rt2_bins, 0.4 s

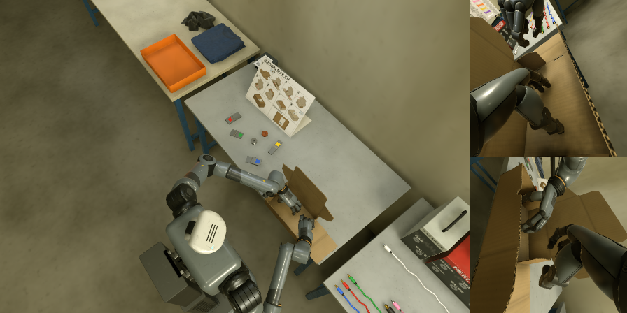R 533 -143 895, 61 -7 -79, 46 84 29, 21, tips 17 20 108, 26 73 109, 6 44 75, -13 40 67. L 535 16 818, 1 -1 -100, -26 96 -2, 84, tips 17 4 123, 28 -97 125, 6 -96 124, -17 -97 121. Base. Camera 24 -288 2438, 26 39 -88, 80 -59 -3

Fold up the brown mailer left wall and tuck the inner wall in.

0 112 106 145 200 163 98 198 128 128 128 128 128 128 128 128 128 128 128 128 128 128 128 128 128 128 34 128 128 128 128 128 128 128 127 128 128 128 128 128 128 128
